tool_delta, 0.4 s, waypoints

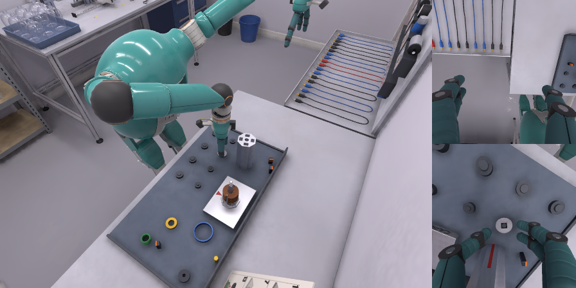R 7 674 566, 1 100 1, 5 -1 100, 42, tips 0 -30 146, 12 29 147, -12 29 147. L 287 427 905, 0 100 0, -55 0 -83, 126, tips 0 75 145, 12 -74 147, -12 -74 147. Base. Camera 728, -2 76 65, 100 2 0

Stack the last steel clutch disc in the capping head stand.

R500498527500500500501t500500500i500500500m500500500 L500500500 B500500500
